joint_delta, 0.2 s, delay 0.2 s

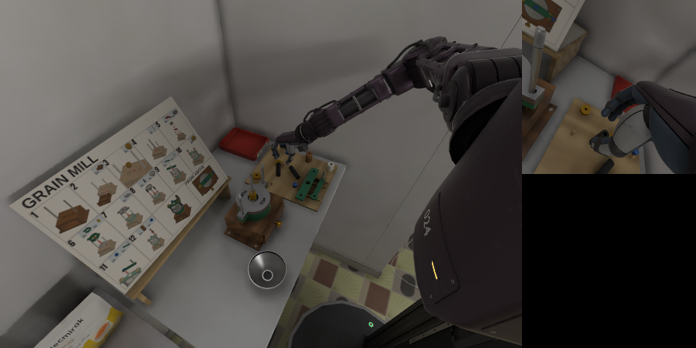R joints -12 76 -28 103 15 -30 85, 392 -410 148, 10 10 -99, 93 -37 6, 31, tips 13 16 104, 19 58 105, 6 60 105, -8 34 55, -18 33 50. Torso joints 852. Base. Camera 262 182 742, 22 -63 -74, -96 -29 -4

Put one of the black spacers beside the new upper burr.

R758430245241786651111500t500502500i500502500m500501500r500500501l500500500 B500500500
